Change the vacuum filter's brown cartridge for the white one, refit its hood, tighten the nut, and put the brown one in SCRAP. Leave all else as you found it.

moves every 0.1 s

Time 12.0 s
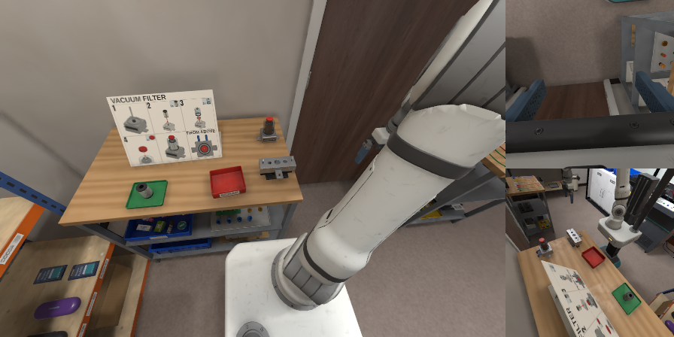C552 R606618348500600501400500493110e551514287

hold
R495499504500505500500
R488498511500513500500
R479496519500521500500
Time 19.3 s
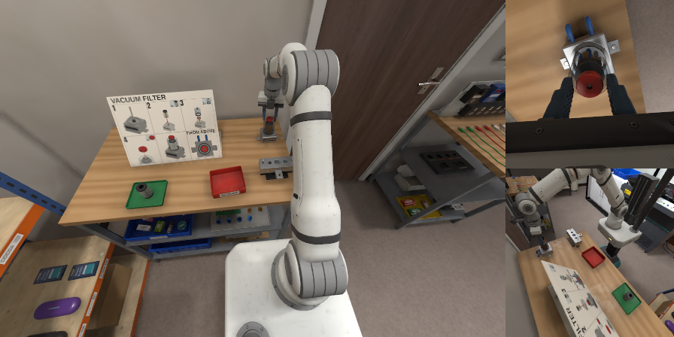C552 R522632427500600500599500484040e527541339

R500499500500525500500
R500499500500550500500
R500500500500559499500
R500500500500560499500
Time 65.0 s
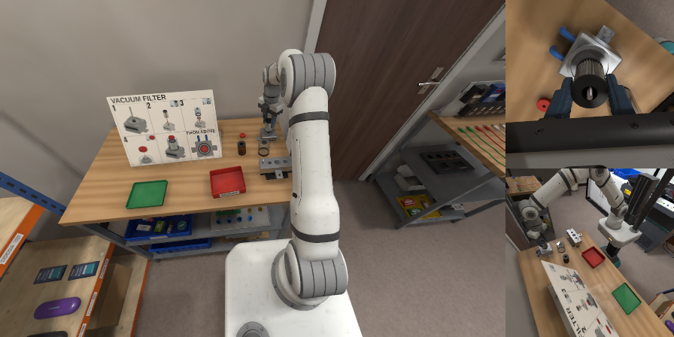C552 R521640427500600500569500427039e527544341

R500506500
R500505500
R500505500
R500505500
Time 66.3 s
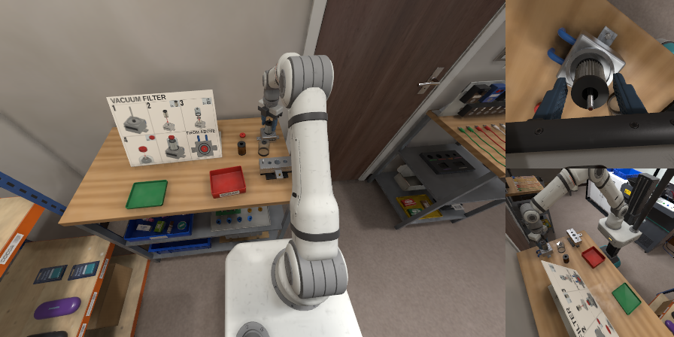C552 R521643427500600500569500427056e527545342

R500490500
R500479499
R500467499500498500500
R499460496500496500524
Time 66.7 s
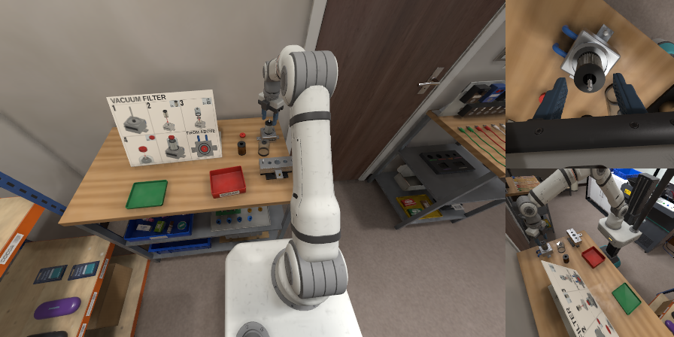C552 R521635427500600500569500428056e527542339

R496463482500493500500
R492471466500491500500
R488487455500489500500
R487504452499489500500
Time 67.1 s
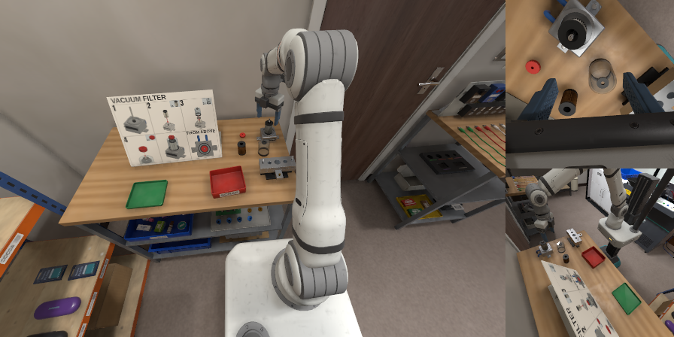C552 R517624412500600501580501439080e526531327

R490519461499491500500
R494526473499494500500
R497525486500496500500
R498520495
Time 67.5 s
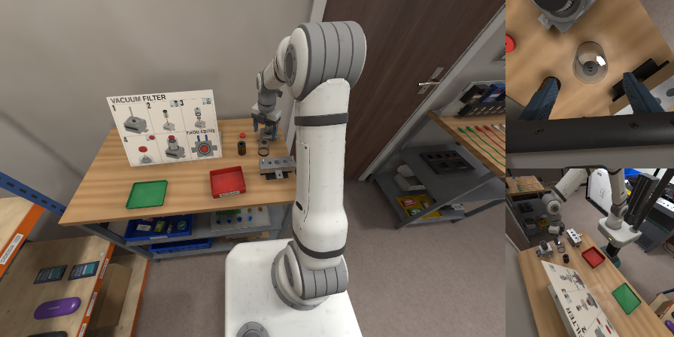C552 R514634402500600501584500446080e525527321

R499510498
R500503500
hold
hold
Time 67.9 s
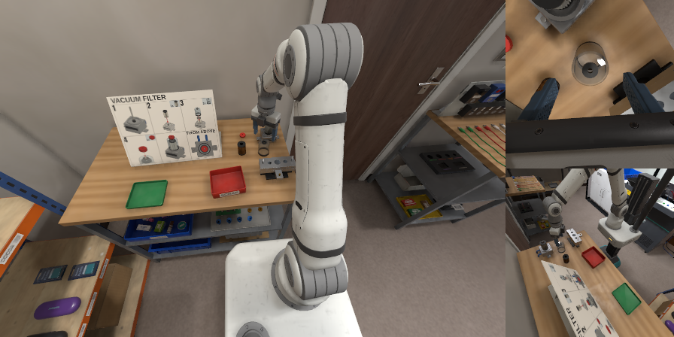C552 R514635401500600500584500446080e524528322

R500508500499500500494
R500516500
R500524500
R500527500
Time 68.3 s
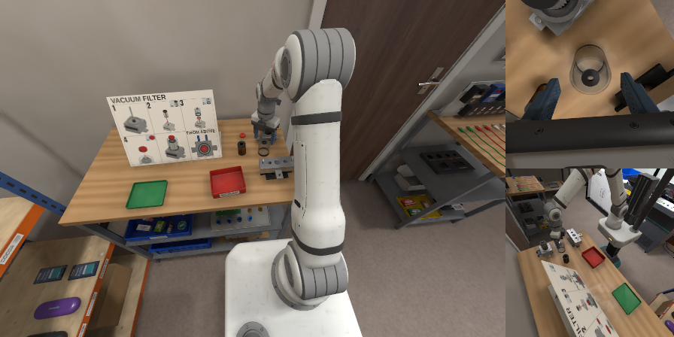C552 R514642402500600499584500446074e524530325

R500525499
R500521500
R500514500
R500509500
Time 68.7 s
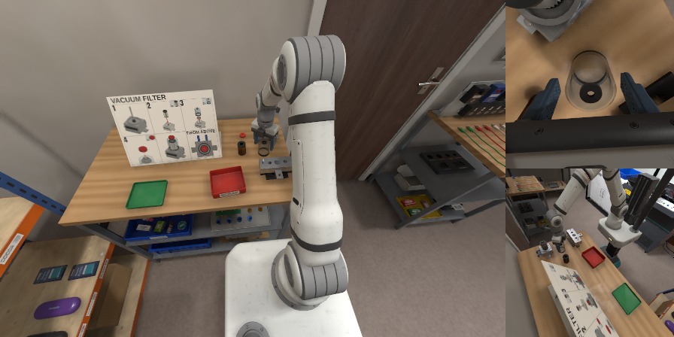C552 R514651401500600499584500446074e523533330

R500504500
hold
hold
R500500499500500500473
hold
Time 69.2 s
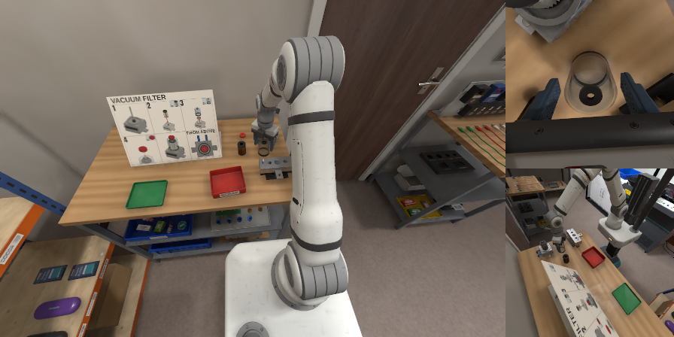C552 R514652401500600500584500446073e523534330

hold
hold
hold
hold
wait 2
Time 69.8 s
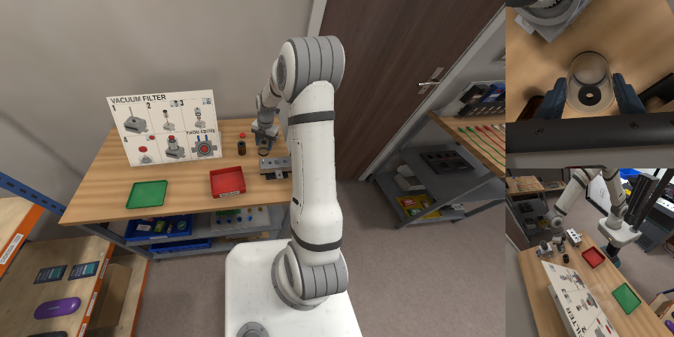C552 R514652401500600500584500446055e523534330

R501489500
R501477500
R500464500
R500455500500501500500
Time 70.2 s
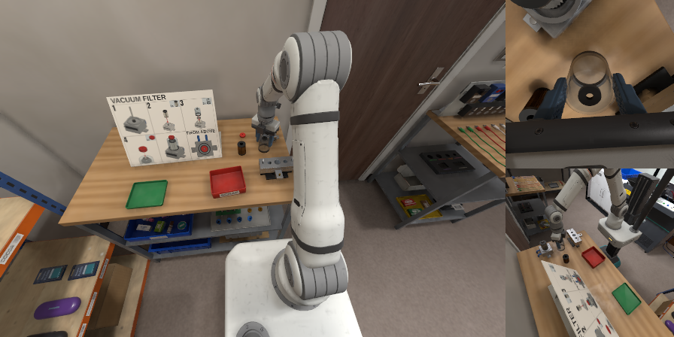C552 R514643401500600500584500446055e524530326

R500447500500504500500
R501443501500507500500
R502444510500508500500
R505451521500509500500
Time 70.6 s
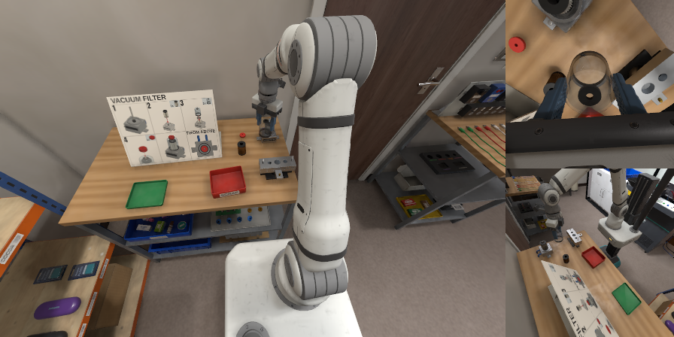C552 R515620403500600500579500439055e525525318

R510468537500509500500
R513486548500509500500
R513504548500508500500
R510514539500506500500
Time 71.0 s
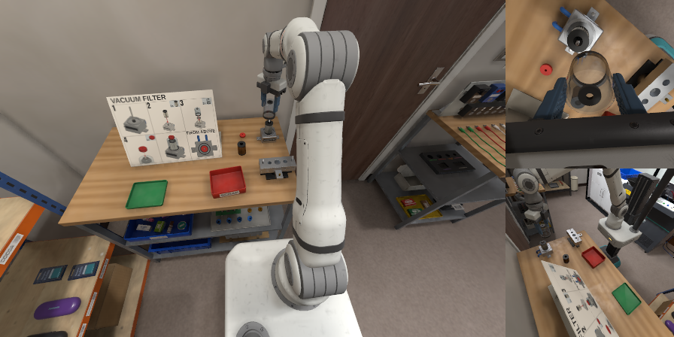C552 R520612420500600500571500429055e527533329

R506517523
R503517510
R501510503
R500503500
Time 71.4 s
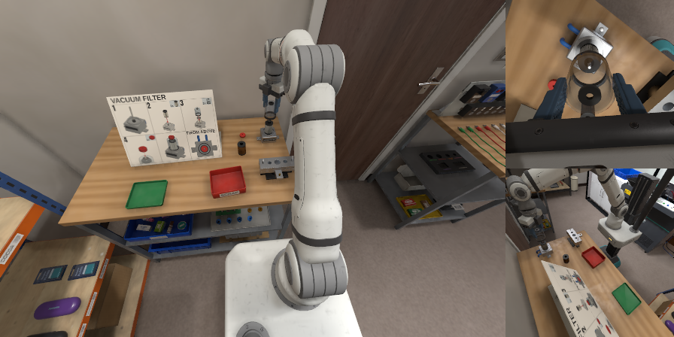C552 R522618427500600500569500428055e527538336

hold
hold
R500508500
R500517500
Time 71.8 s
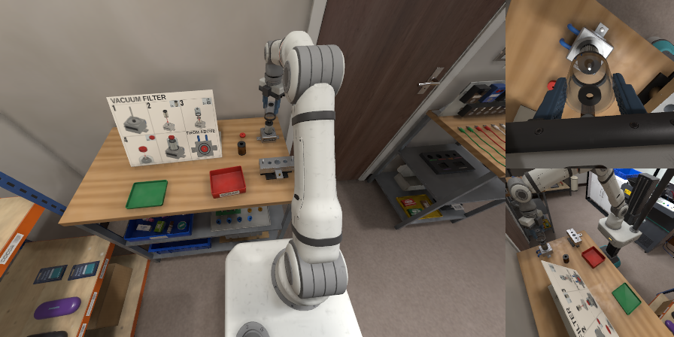C552 R522620427500600500569500428055e527539336

R500523500
R500525499
R500525499
R500524500
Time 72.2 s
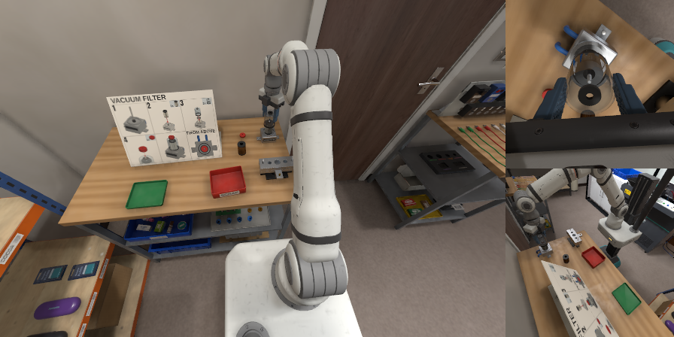C552 R522631427500600500569500428055e527541338

R500520500
R500514500
R500509500
R500507499
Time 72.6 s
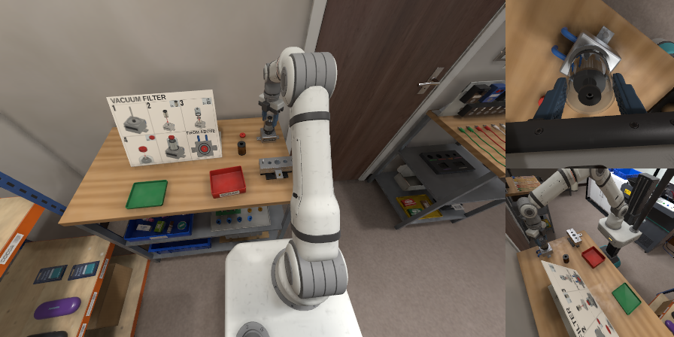C552 R522637427500600500569500428055e527543340

R500506499
R500505500
R500506500
R500506500
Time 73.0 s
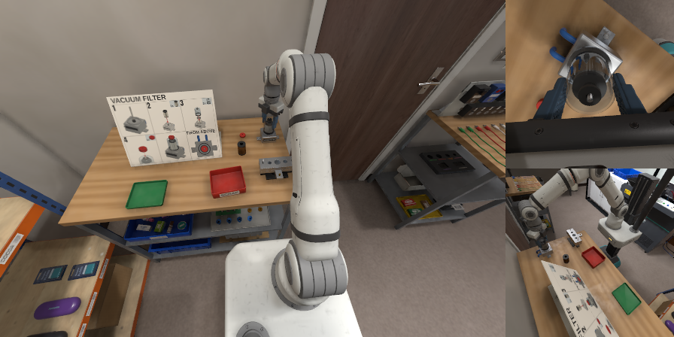C552 R522640427500600500569500428055e527544341

R500506500
R500505500
hold
hold
R500501500500500499515
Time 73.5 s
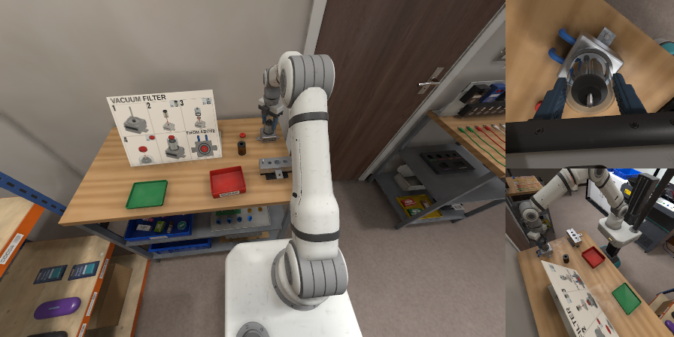C552 R522642427500600500569500428055e527545342

hold
hold
hold
hold
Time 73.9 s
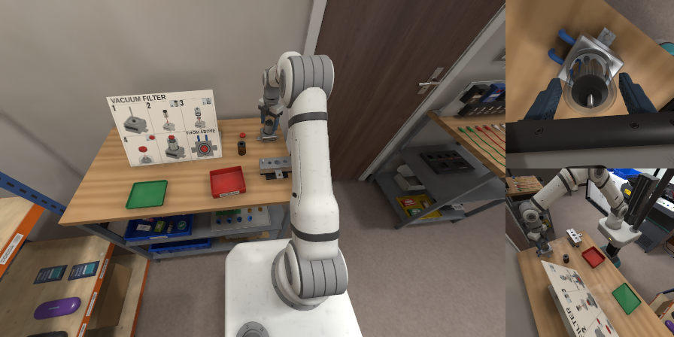C552 R522642427500600500569500428070e527545342

hold
R500497500
R500488500
R499477500
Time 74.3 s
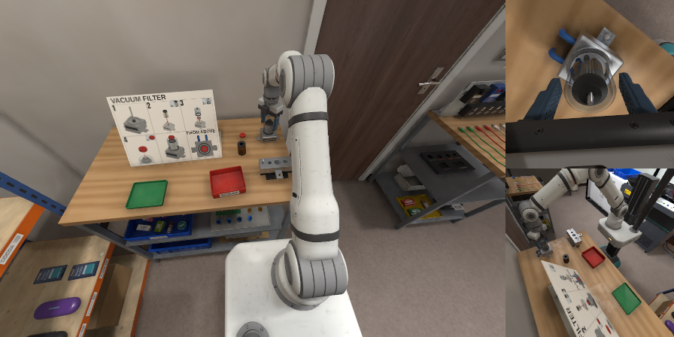C552 R522640427500600500569500428070e527544341

R498465499500499500500
R492458500500496500494
R474465502500489500500
R455480503500484500500
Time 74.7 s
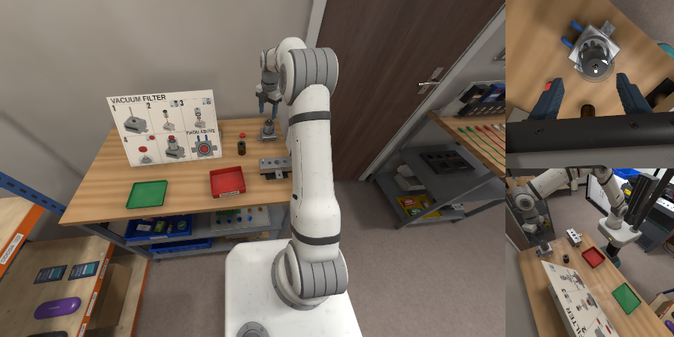C552 R516625428500600501574500433064e524540338

R444497505499481500500
R444510505499480500500
R453527504500480501500
R464540503500481501500
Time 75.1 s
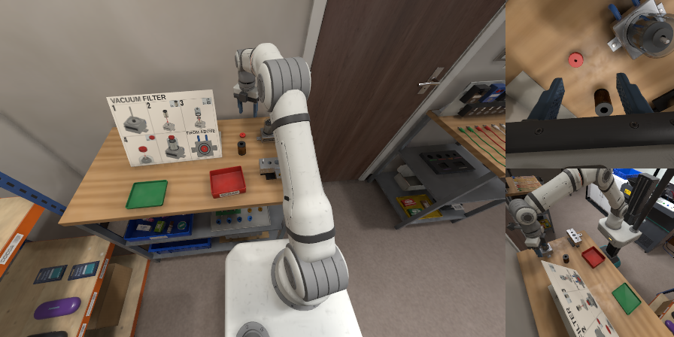C552 R494628430500600500591500458064e514547341

R479545501500485500500
R491543501500489500500
R498533500500494501500
R500522500
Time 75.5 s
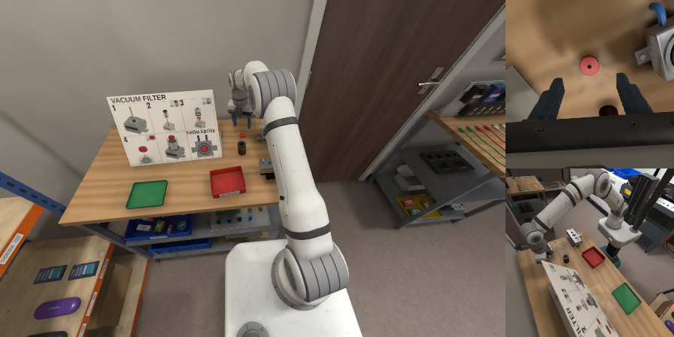C552 R488646430500600499597500474064e510554346

R501511499
hold
hold
hold
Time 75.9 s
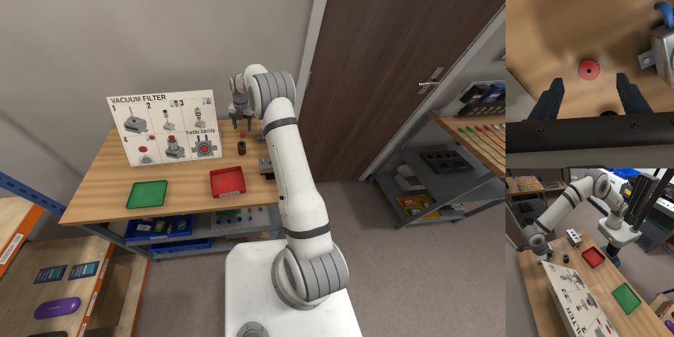C552 R488649430500600500597500474064e510555347

R499508500501500500484
R499517500
R500523500
R500523500
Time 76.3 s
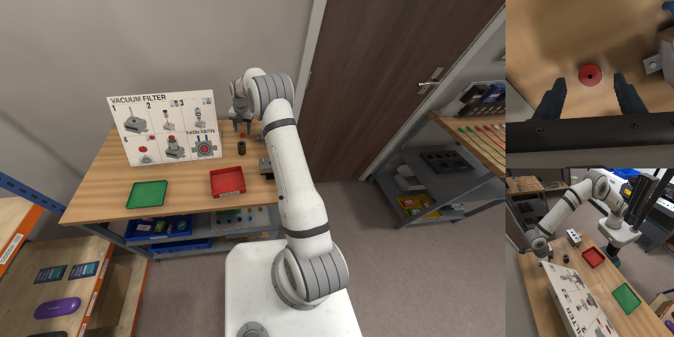C552 R488655430500600500597500474053e510557348

R500517500
R500511500
hold
hold
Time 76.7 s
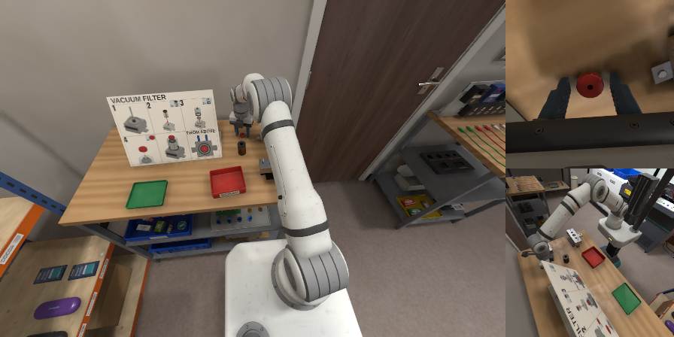C552 R488661430500600500597500474048e509559350

R500499500500500500473
hold
hold
hold
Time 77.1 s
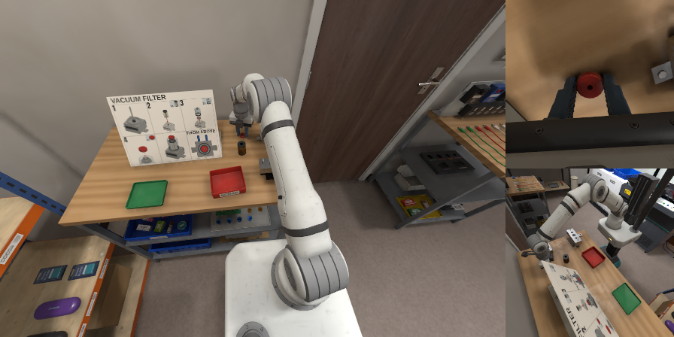C552 R488661430500600500597500474032e509560350

hold
hold
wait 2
R500490499
R500479499
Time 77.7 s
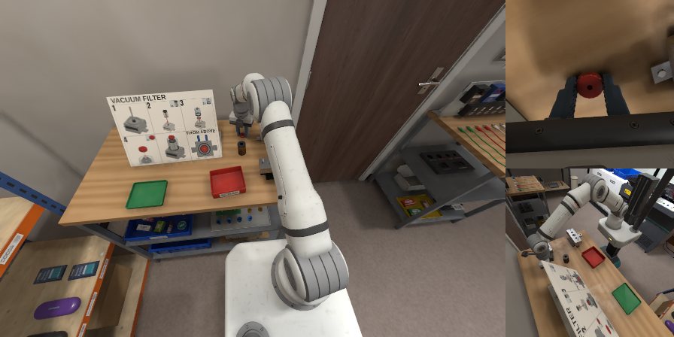C552 R488659430500600500597500474031e509559349

R500466500
R500458500
R500450500500499500500
R501446500500498500500
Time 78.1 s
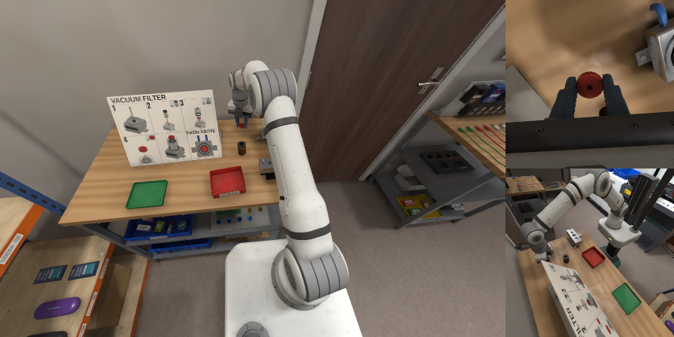C552 R488642430500600501597500474031e510552345

R506445499499497500500
R515449499499497500500
R531463498500497500500
R545479496500497500500
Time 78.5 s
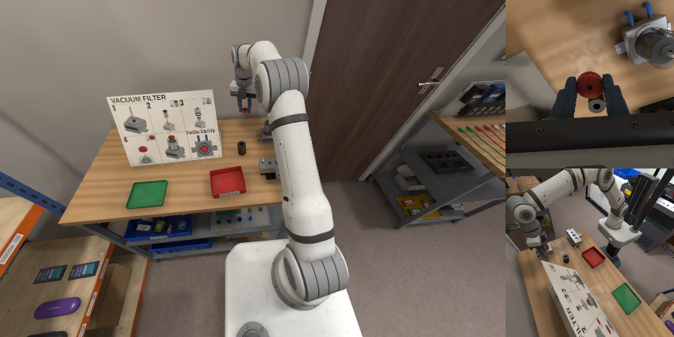C552 R495621430500600500598500479031e515545340

R553492495499497500500
R553500495500497500500
R545509496500497499500
R534516497
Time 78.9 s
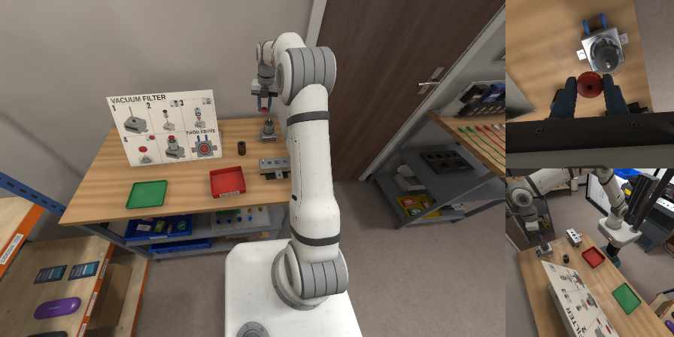C552 R516621427500600500599500483031e525540337

R519519499500499500500
R507517499500499500500
R502510499
R500503500
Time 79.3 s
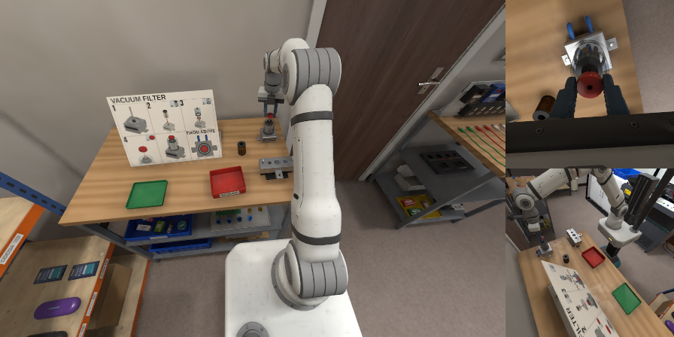C552 R522627427500600500599500485031e527540338

hold
hold
hold
R500502500
R500504500
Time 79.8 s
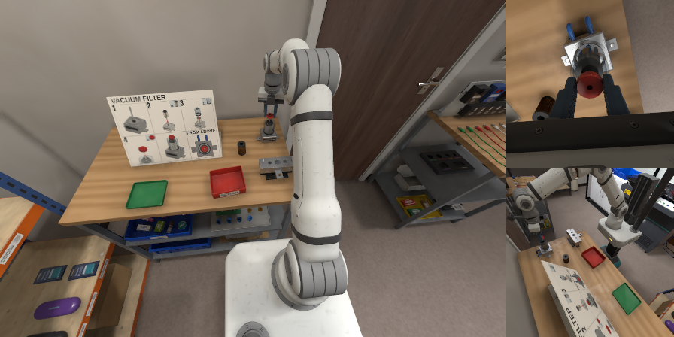C552 R522628427500600500599500485031e527540338

R500505500
R500505500
R500505499
R500505499
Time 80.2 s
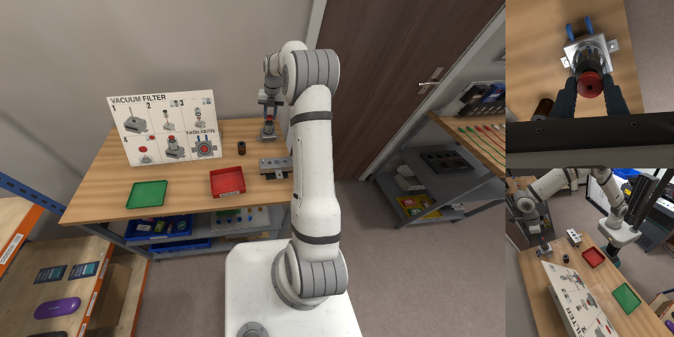C552 R522630427500600500599500485031e527541338

R500504500
R500504500
R500504500
R500500500
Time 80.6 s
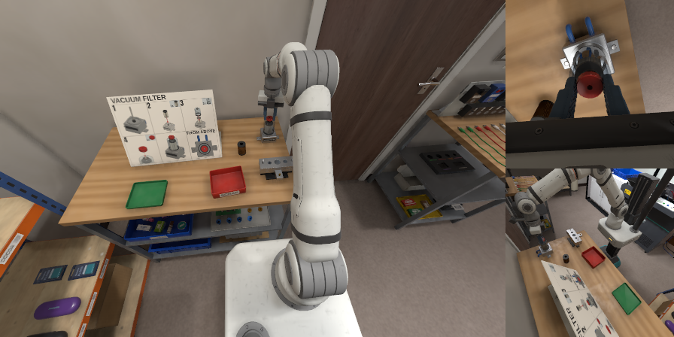C552 R522632427500600500599500485031e527541339

hold
hold
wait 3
R500500499500525500500
R500500499500550500500
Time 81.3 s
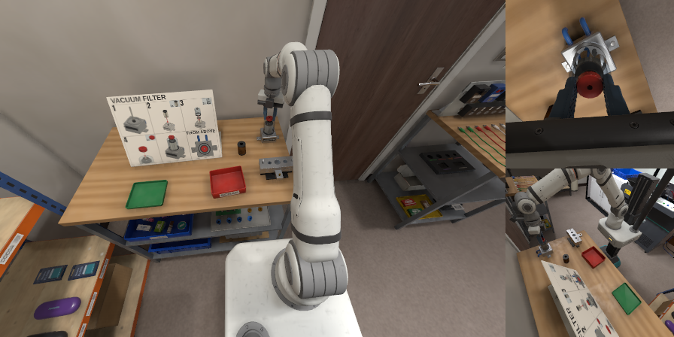C552 R522632427500600500592500460031e527541339

R500501499500559499500
R500501499500560499500
R500501500500560499500
R500501500500560499500
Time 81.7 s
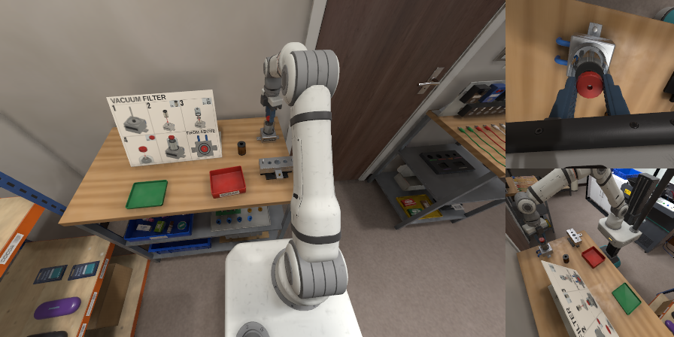C552 R522632427500600500527500404031e527542339

R499501500500560499500
R499501500500561500500
R499501500500561500500
R499501500500560500500
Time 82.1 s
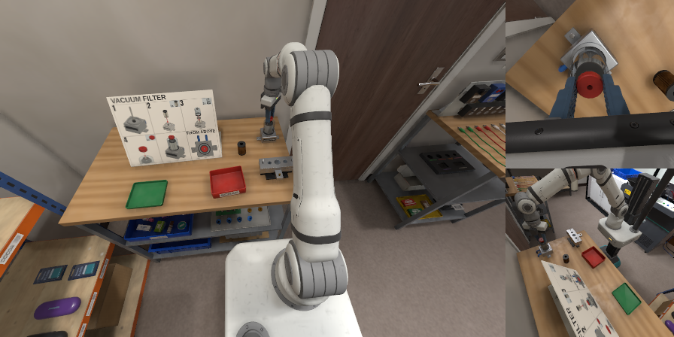C552 R522632427500600500441500419031e527542339

R499501500500560499500
R500501500500560499500
R500501500501560499500
R500501501501560499500
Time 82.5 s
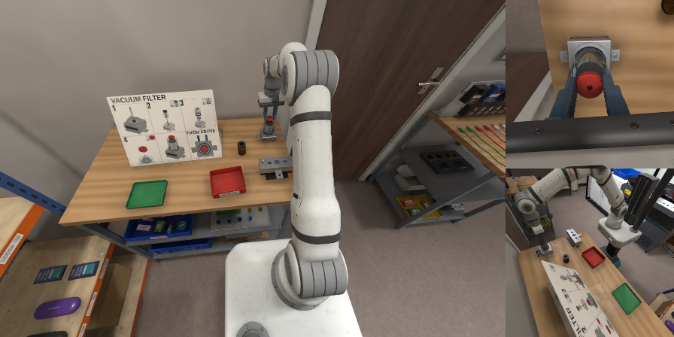C552 R522632427500600500400500496031e527542339

R500501501501560499500
R500501501501560499500
R500501501500560499500
R500501500500561499500
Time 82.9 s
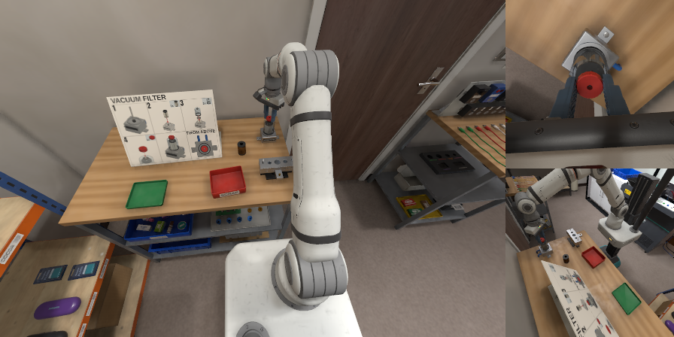C552 R522632427499600500435500576031e527542339

R500501500500561499500
R500501500500560499500
R500501500500560499500
R500501500500560499500
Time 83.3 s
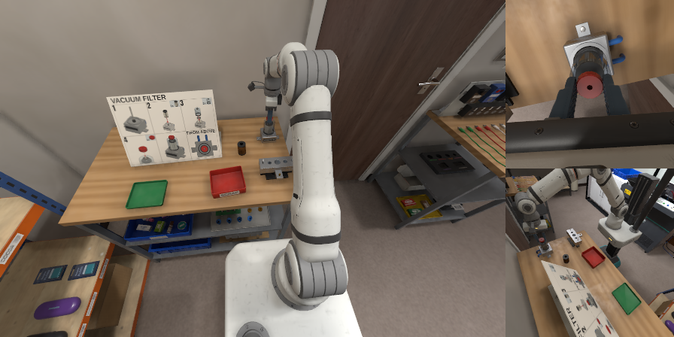C552 R522632427500600500519500598031e527542339

R500501500500560499500
R500501500500560499500
R500501500500560500500
R500501500501556500510
